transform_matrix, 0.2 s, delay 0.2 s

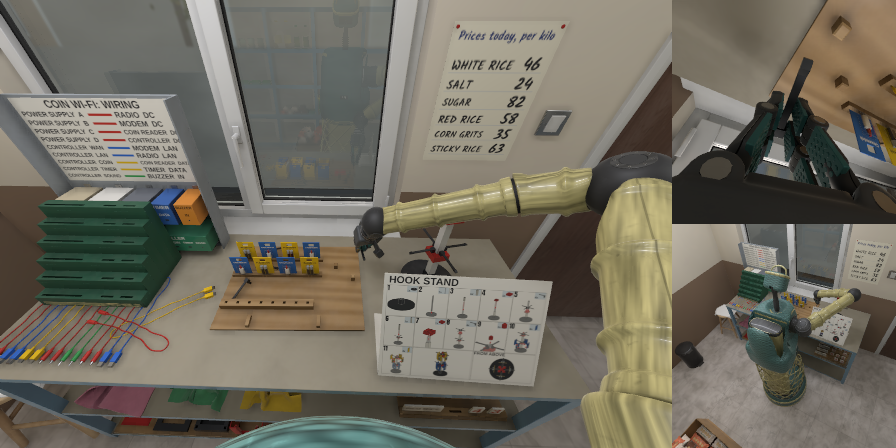R 803 -81 130, 50 12 -86, -22 98 1, 13. Base. Camera 136 1 772, 77 1 -63, 1 -100 0
matrix: -0.840 -0.219 0.497 0.803 -0.186 0.976 0.116 -0.081 -0.510 0.005 -0.860 0.130; gripper: 0.013
base: 0.000 0.000 0.000

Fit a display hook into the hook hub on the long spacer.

matrix: -0.885 -0.220 0.410 0.771 -0.198 0.975 0.096 -0.164 -0.421 0.004 -0.907 0.220; gripper: 0.000
